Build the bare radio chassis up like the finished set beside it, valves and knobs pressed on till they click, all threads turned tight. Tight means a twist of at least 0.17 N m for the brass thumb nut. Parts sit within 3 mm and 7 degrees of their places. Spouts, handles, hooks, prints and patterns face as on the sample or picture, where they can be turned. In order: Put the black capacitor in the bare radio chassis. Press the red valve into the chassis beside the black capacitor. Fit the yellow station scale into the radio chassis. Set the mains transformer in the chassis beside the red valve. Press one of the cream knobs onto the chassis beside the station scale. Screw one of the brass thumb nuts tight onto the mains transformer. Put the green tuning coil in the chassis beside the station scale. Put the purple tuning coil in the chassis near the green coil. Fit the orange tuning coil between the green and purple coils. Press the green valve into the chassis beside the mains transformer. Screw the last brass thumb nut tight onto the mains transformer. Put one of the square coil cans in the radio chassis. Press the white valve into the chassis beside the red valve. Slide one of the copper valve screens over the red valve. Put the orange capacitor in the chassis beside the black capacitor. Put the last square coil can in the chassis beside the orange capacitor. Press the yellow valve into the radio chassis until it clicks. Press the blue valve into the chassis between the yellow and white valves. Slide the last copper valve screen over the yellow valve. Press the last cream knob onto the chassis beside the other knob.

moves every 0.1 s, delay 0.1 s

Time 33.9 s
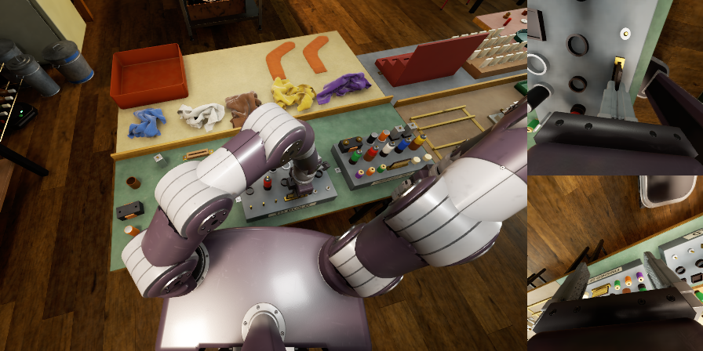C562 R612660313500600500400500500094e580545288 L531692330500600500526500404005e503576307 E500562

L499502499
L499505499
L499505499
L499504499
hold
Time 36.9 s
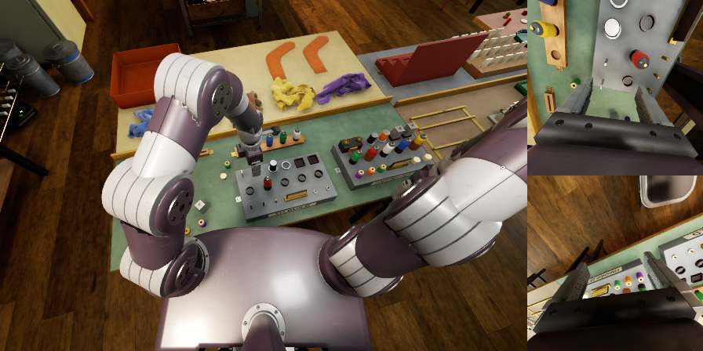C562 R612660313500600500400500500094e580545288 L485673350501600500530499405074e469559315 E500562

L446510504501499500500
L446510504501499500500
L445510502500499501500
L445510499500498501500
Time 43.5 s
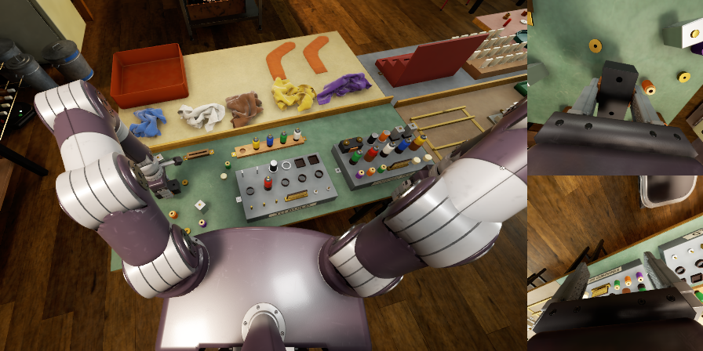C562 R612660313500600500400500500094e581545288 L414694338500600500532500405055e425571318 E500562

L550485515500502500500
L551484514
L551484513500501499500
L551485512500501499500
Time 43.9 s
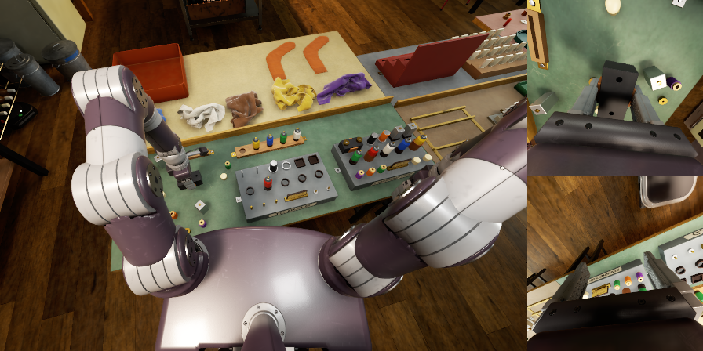C562 R612660313500600500400500500094e581545288 L436689344499600500531500405055e442566321 E500562

L551486512
L551486511501502500500
L551486511
L552487510500501499500
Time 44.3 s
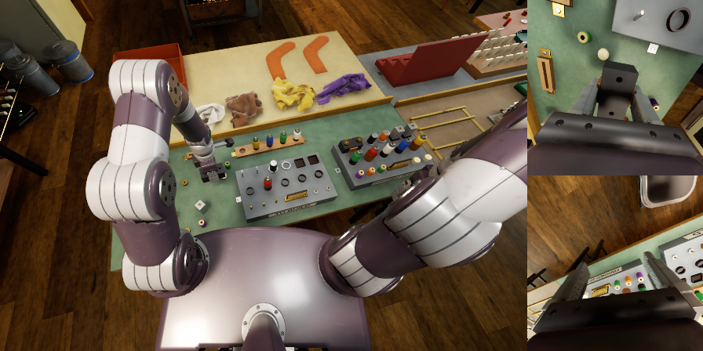C562 R612660313500600500400500500094e580545288 L458684349499600500529500404055e458564320 E500562

L552488509500501499500
L547490508
L540492507501501499500
L529493505
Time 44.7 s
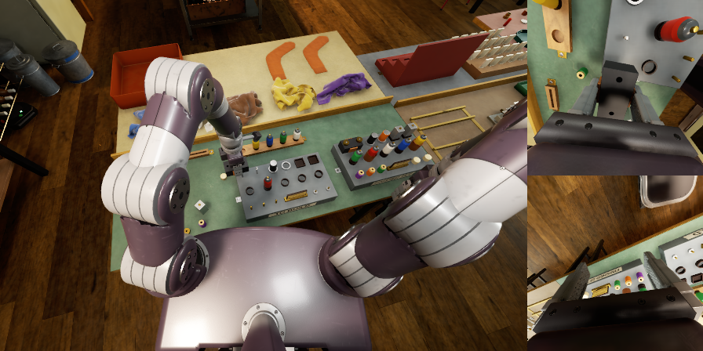C562 R612660313500600500400500500094e580545288 L479681353499600500528500404055e470564319 E500562

L519494503500501500500
L509496501
L503496500
hold
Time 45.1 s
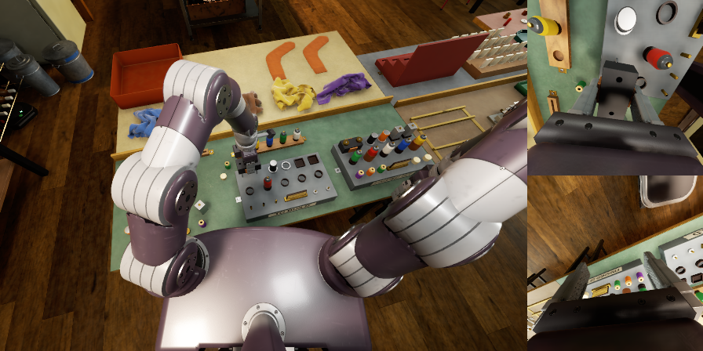C562 R612660313500600500400500500094e580545288 L486680354499600500527500404055e473565319 E500562

hold
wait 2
L498496499
hold
hold
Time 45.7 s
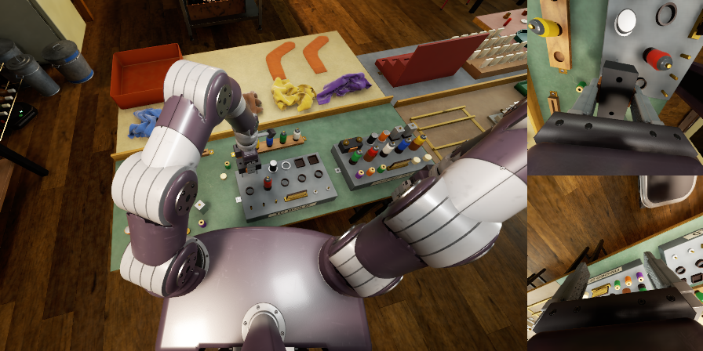C562 R612660313500600500400500500094e580545288 L486680354499600500527500404055e473565319 E500562

hold
L498504499
L498510499500501499500
L499511499
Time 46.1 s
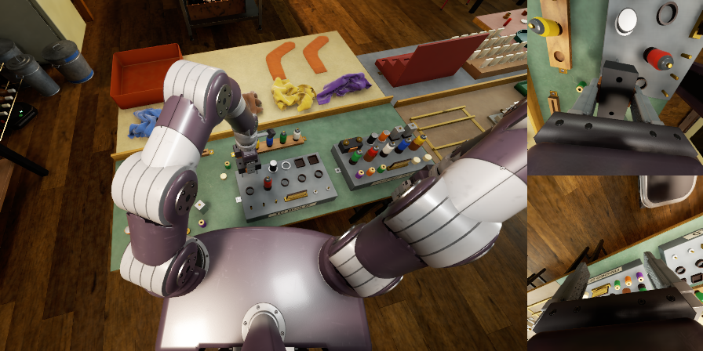C562 R612660313500600500400500500094e580545288 L486682354500600500527500404055e473567321 E500562

L499509499
L499507499
L499506498
L499506498
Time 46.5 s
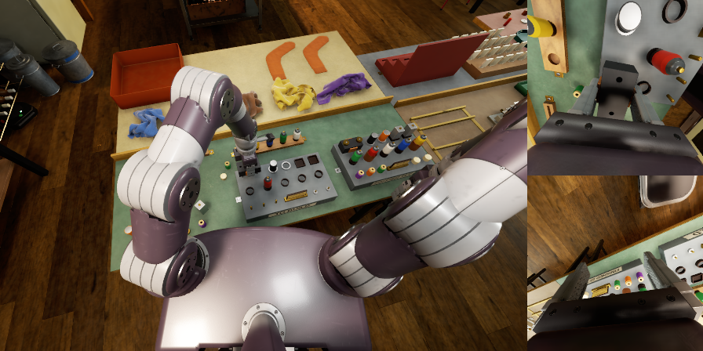C562 R612660313500600500400500500094e580545288 L486688354500600500526500403055e474571322 E500562

L499505498
L499502499
hold
hold
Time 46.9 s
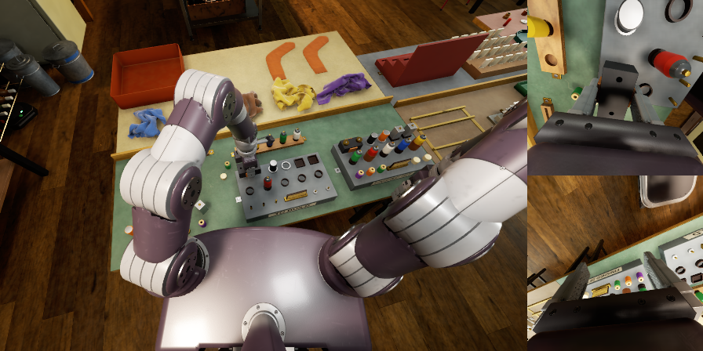C562 R612660313500600500400500500094e580545288 L486690355500600500526500403055e474573324 E500562

hold
L499503498
L499510498
L499513498
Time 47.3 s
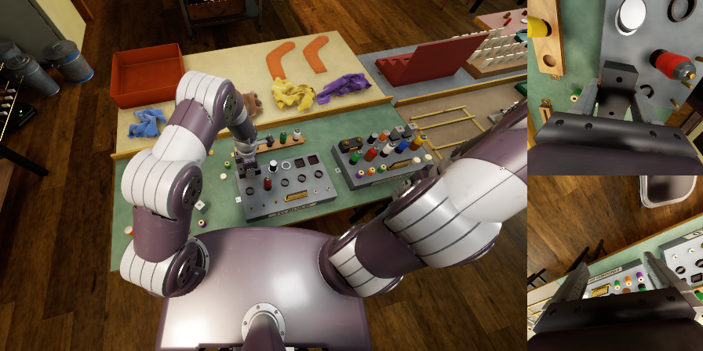C562 R612660313500600500400500500094e580545288 L486693354500600500526500403055e474575325 E500562

L499512498
L499509498
L499506498
hold
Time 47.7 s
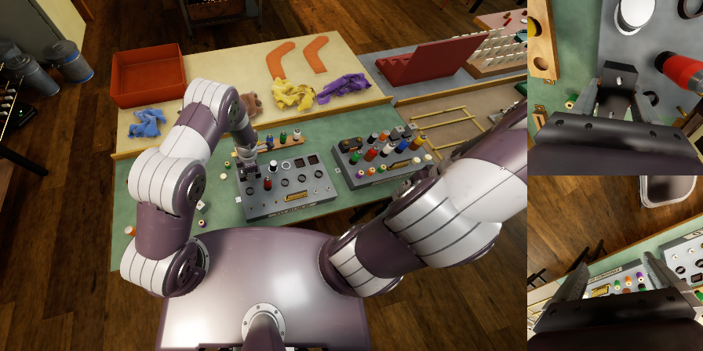C562 R612660313500600500400500500094e580545288 L486699354500600500526500403055e475579326 E500562

L499500498
hold
hold
L499501498500500500510
L499500498
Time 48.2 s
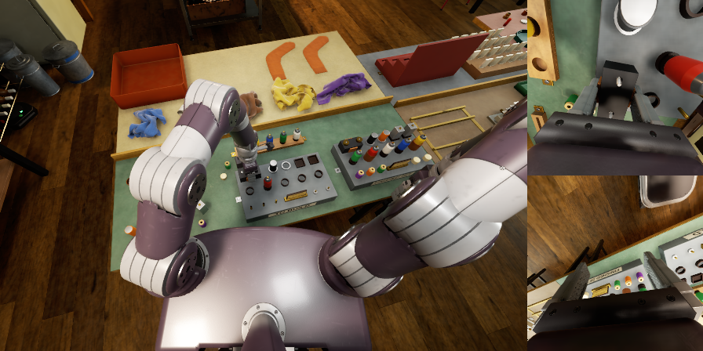C562 R612660313500600500400500500094e580545288 L486699355500600500526500403058e475579327 E500562

L499498499
hold
hold
hold
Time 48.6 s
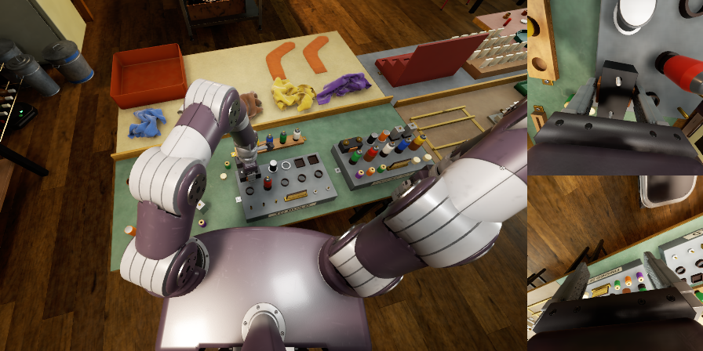C562 R612660313500600500400500500094e580545288 L486699354500600500526500403065e475579327 E500562

L499490499
L499479499
L499468499
L499460499
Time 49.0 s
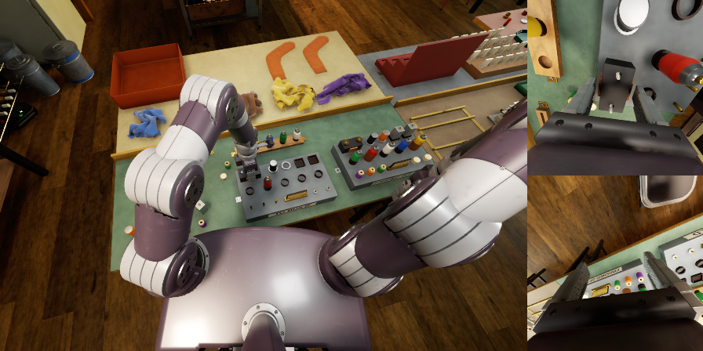C562 R612660313500600500400500500094e580545288 L486690354500600500526500403065e474573323 E500562

L499459500
L499463500
L499472500
L499481500
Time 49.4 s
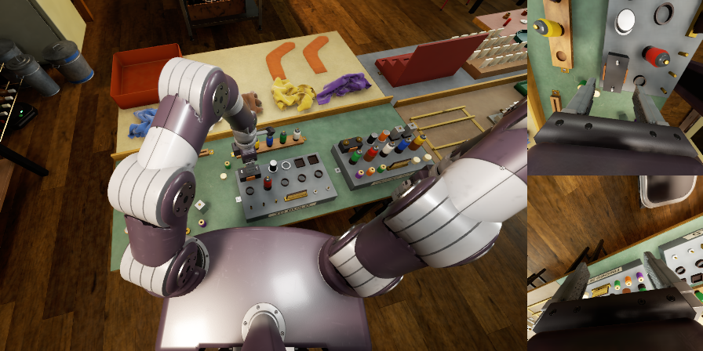C562 R612660313500600500400500500094e580545288 L486675355500600500526500403065e472562317 E500562

L499490499
L499496499
hold
hold
B499499500
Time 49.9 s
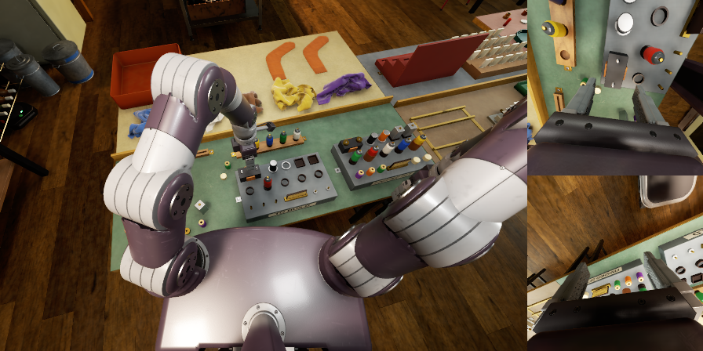C562 R612660313500600500400500500094e580545288 L486673355500600500526500403065e471560316 E500562

B492495500
B479488500
B466481501
B459477501
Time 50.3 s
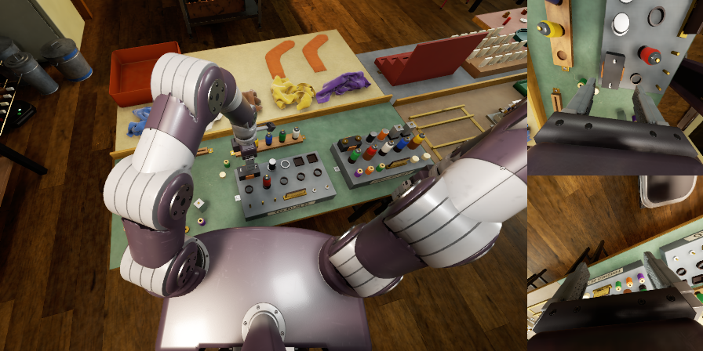C562 R613660311501600499400501500094e583545282 L487673353501600499526499403065e474560311 E500562

B459478501
B466482501
B479488500
hold
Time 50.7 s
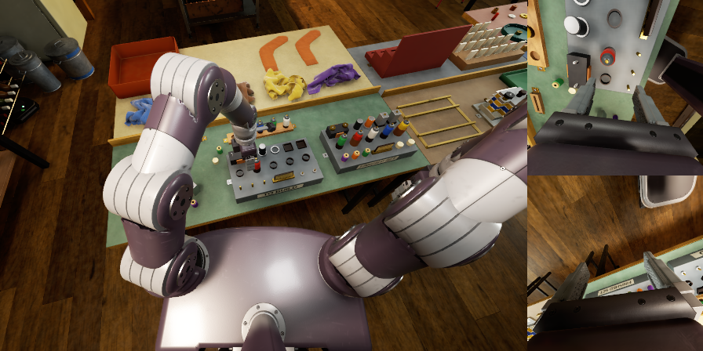C561 R611660314500600501400500500094e579545290 L485672356500600501526501403065e470560319 E500562

hold
hold
hold
hold
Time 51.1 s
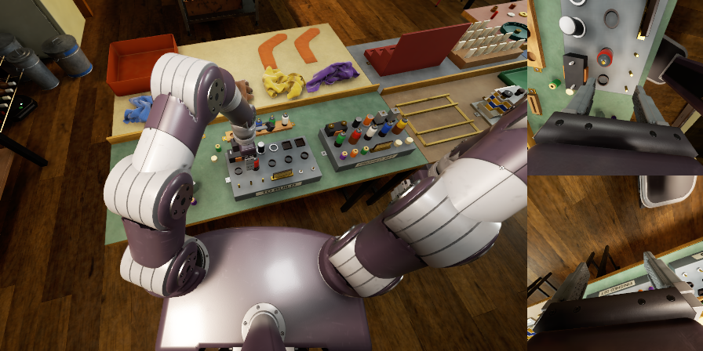C562 R612660312500600500400500500094e581545287 L486673354500600499526499403065e472560315 E500562

hold
hold
hold
L490504505500499500482
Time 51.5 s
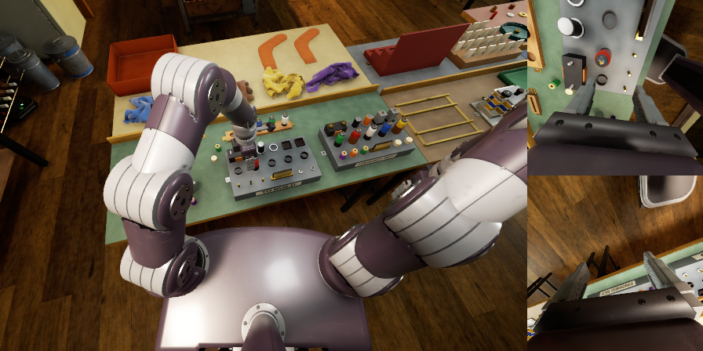C562 R612660313500600500400500500094e580545289 L486673355500600500526500403065e471560317 E500562

L482508510500497500500
L474512515500495500500
L467515519500494500500
L462518522501493500500
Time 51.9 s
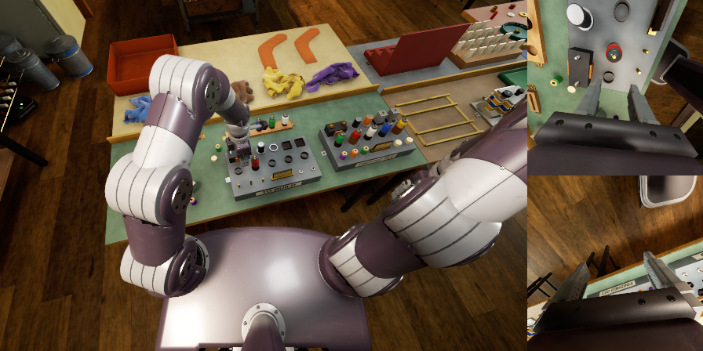C562 R612660313500600500400500500094e580545288 L477677360500600499531499405047e465565322 E500562

R499499499 L460519525501493500500
L459520525501493500500
L459521524501493500500
L461525523501493501500
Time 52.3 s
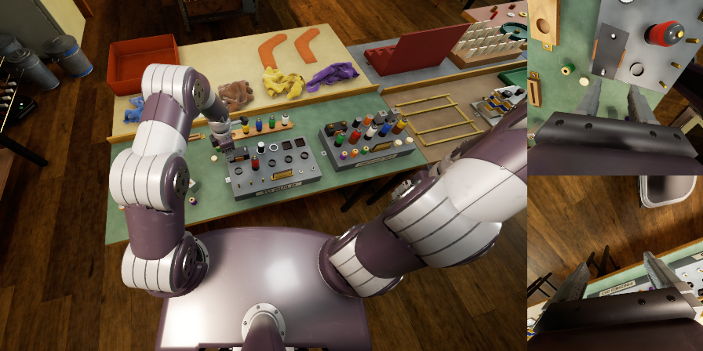C562 R612660313500600500400500500094e580545288 L461686371501600499541499409047e455576330 E500562

L465529521501494501500
L471530517501495501500
L477527513501496500500
L486522508501497500500
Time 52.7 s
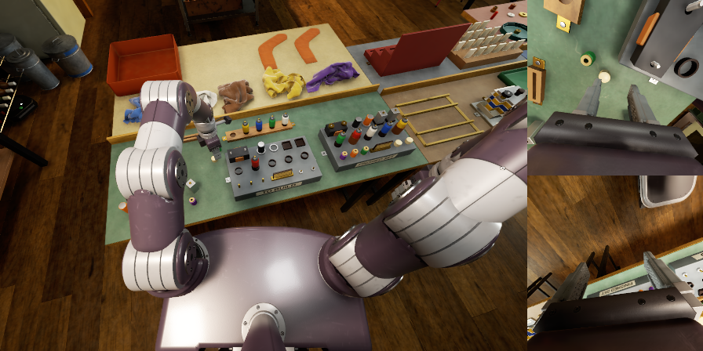C562 R612660313500600500400500500094e580545288 L447698380500600499548499413047e447590336 E500562

L493516503
L498508500
hold
hold
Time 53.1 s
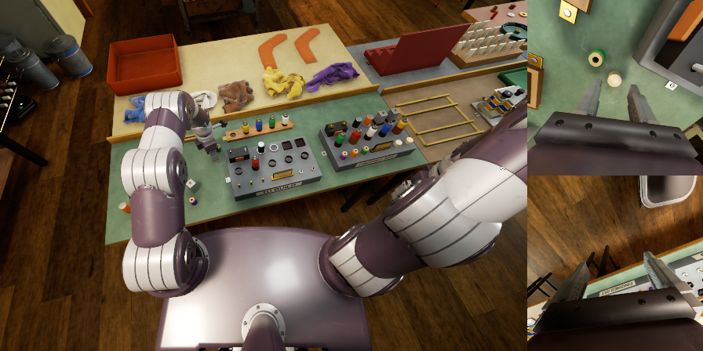C562 R612660313500600500400500500094e580545288 L444705381500600500550500414047e446594337 E500562

hold
hold
L500510501
L501520501500500501500
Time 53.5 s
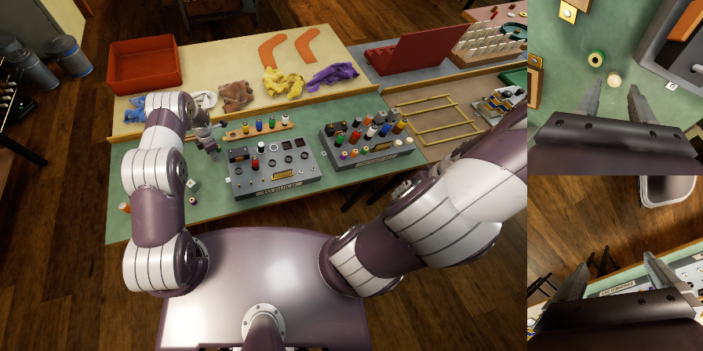C562 R612660313500600500400500500094e580545288 L444706382500600500550500413047e446596338 E500562

L500521501
L500517500
L499509499
L499502498
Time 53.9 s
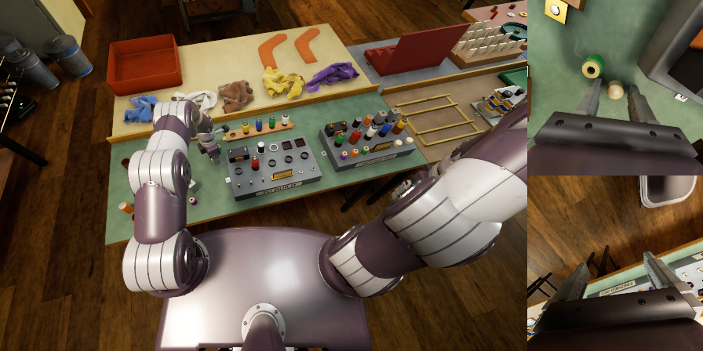C562 R612660313500600500400500500094e580545288 L445714382499600500550500414047e447603338 E500562

hold
L500499499500500500460
L500499500500500500460
L500499499500500500465
